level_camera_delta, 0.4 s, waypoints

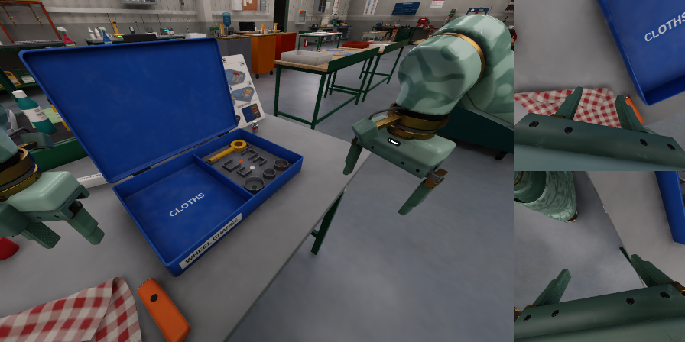R 229 251 256, 0 100 1, -49 -1 87, 110. L -300 274 161, 0 100 1, 100 0 10, 60. Base. Head -19 40. Camera 399, 0 64 77, 100 0 0

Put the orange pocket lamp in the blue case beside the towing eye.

R500500500 L588514460499444499500 B500500500 E501500
